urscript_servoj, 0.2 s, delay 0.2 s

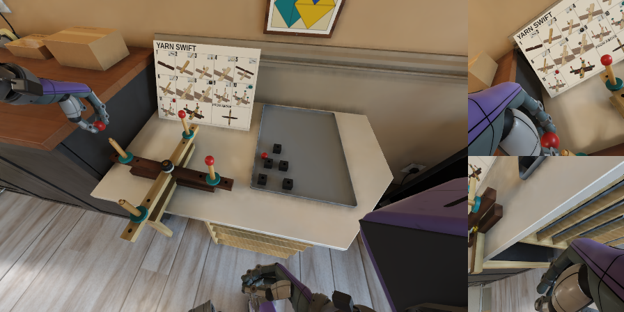R joints -32 37 -18 133 -144 4 -99, 171 -53 12, 23 96 -15, 70 -27 -66, 4, tips 15 37 125, 21 56 125, 4 56 125, -12 57 122. L joints 128 56 -93 100 77 -57 27, 600 208 216, 0 0 -100, -93 37 0, 17, tips 15 -29 124, 24 -61 126, 6 -61 125, -10 -42 56. Torso joints 327. Base. Head -18 53. Camera 184 -23 500, 58 -19 -79, -31 -95 0
servoj([-0.5584, 0.6408, -0.3169, 2.3126, -2.5212, 0.0778, -1.7262]) # right
rq_move(243) # right
set_thumb([0.015, 0.037, 0.125]) # right
set_index([0.021, 0.056, 0.125]) # right
set_middle([0.004, 0.056, 0.125]) # right
set_ring([-0.012, 0.057, 0.122]) # right
servoj([2.2331, 0.9857, -1.6240, 1.7441, 1.3461, -0.9898, 0.4640]) # left
rq_move(210) # left
set_thumb([0.015, -0.029, 0.124]) # left
set_index([0.024, -0.061, 0.126]) # left
set_middle([0.006, -0.061, 0.125]) # left
set_ring([-0.010, -0.042, 0.056]) # left
set_torso([0.327])
set_base([0.000, 0.000, 0.0000])
set_head([-0.3170, 0.9166])

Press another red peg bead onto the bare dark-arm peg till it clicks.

rq_move(245) # right
set_thumb([0.016, 0.038, 0.124]) # right
set_middle([0.004, 0.057, 0.125]) # right
servoj([2.2238, 0.9866, -1.6257, 1.7435, 1.3388, -0.9813, 0.4650]) # left
rq_move(250) # left
set_thumb([0.016, -0.039, 0.122]) # left
set_index([0.023, -0.055, 0.124]) # left
set_middle([0.006, -0.057, 0.124]) # left
set_base([0.000, 0.000, -0.0003])
set_head([-0.3218, 0.9169])
